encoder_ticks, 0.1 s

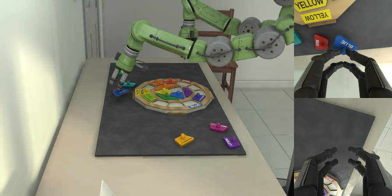R joints 15 -14 88 39 119 150 -103, 491 -302 92, -2 3 -100, -90 -44 0, 27, tips 18 -21 146, 18 21 147, -18 21 147, -18 -22 146. L joints -7 42 19 45 147 98 68, 762 127 80, 41 1 -91, -2 100 0, 6, tips 18 12 145, 18 -11 145, -18 -4 143, -18 6 143. Torso joints 647. Base. Camera 430 1423 632, 14 -90 -42, -99 -16 2
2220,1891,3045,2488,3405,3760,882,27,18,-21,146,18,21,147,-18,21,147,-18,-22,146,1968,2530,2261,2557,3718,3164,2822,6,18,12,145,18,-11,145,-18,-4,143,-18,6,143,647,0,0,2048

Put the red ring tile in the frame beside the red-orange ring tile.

2182,1947,2979,2497,3423,3780,1033,27,18,-21,146,18,21,146,-18,21,146,-18,-21,146,1967,2441,2334,2636,3689,3249,2759,0,18,-12,133,18,22,125,-18,23,126,-18,-22,126,650,0,0,2048
